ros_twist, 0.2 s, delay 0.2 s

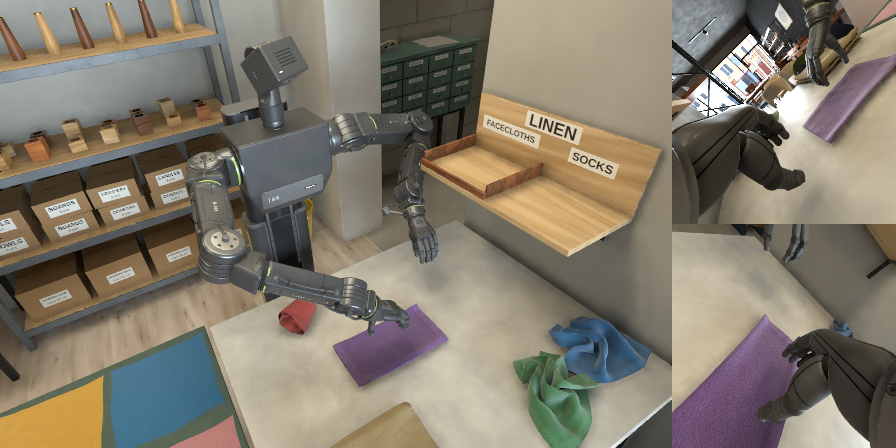R 518 47 82, 0 0 -100, 4 100 0, 68, tips 12 -1 104, 17 80 105, 3 79 105, -11 80 102, -23 80 90. L 387 263 121, 32 -10 -94, -89 29 -34, 44, tips 13 -11 104, 18 -67 105, 3 -67 105, -11 -68 102, -23 -70 91. Base. Camera 1081 -342 907, -73 36 -58, 49 87 -8

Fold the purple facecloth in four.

right_twist: {linear: {x: 0.002, y: 0.021, z: -0.028}, angular: {x: 0.02, y: 0.00, z: 0.02}}
right_gripper: {position: 0.068}
right_thumb: {thumb_x: 0.000, thumb_y: 0.000, thumb_z: 0.000}
right_index: {index_x: 0.000, index_y: 0.000, index_z: 0.000}
right_middle: {middle_x: 0.000, middle_y: 0.000, middle_z: 0.000}
right_ring: {ring_x: 0.000, ring_y: 0.000, ring_z: 0.000}
right_little: {little_x: 0.000, little_y: 0.000, little_z: 0.000}
left_twist: {linear: {x: 0.019, y: -0.052, z: -0.031}, angular: {x: -0.02, y: -0.04, z: 0.11}}
left_gripper: {position: 0.044}
left_thumb: {thumb_x: 0.000, thumb_y: 0.000, thumb_z: 0.000}
left_index: {index_x: 0.000, index_y: 0.000, index_z: 0.000}
left_middle: {middle_x: 0.000, middle_y: 0.000, middle_z: 0.000}
left_ring: {ring_x: 0.000, ring_y: 0.000, ring_z: 0.000}
left_little: {little_x: 0.000, little_y: 0.000, little_z: 0.000}
cmd_vel: {linear: {x: 0.000, y: 0.000}, angular: {z: 0.00}}
